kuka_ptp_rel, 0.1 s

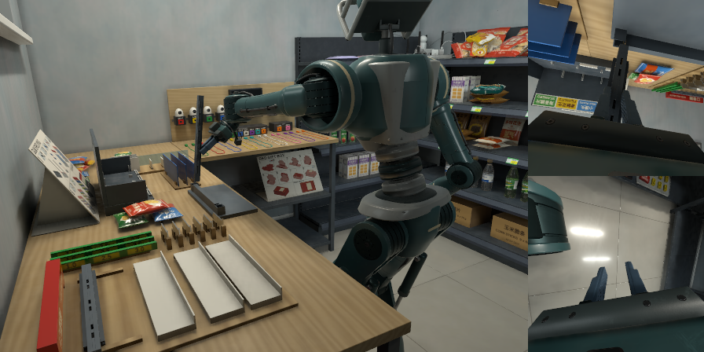R joints -31 9 -1 89 -153 31 -111, 241 -232 553, 45 18 -87, 88 9 47, 34. L joints 82 13 -95 52 41 -107 113, 623 277 968, 13 79 -59, -98 20 5, 19. Torso joints 412. Base. Camera -636 929 1274, 77 -57 -28, -61 -79 -4

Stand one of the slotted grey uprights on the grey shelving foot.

R: PTP_REL {A1 0.04, A2 0.04, A3 -0.02, A4 -0.07, A5 0.07, A6 -0.01, A7 -0.01}
L: PTP_REL {A1 -0.44, A2 -1.40, A3 -0.74, A4 -1.55, A5 -1.16, A6 0.08, A7 0.63}
L: GRIP(0.0)
